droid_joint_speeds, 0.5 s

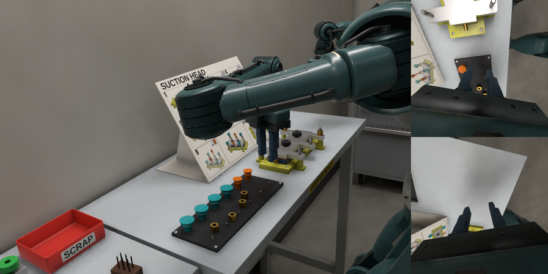R joints 56 81 -57 121 -94 92 104, 357 -362 122, 0 1 -100, -91 -41 0, 41. L joints 77 40 -87 127 79 -92 -24, 332 115 90, 0 0 -100, -94 34 0, 30. Torso joints 430. Base. Camera -67 893 468, 57 -75 -35, -81 -58 -8

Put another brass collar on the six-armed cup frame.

[0.00, 0.00, 0.00, 0.00, 0.00, -0.01, 0.00, 0.63, -0.08, 0.60, -0.10, 0.01, -0.11, 0.23, -0.80, 0.73, 0.002, 0.000, 0.000, 0.000]
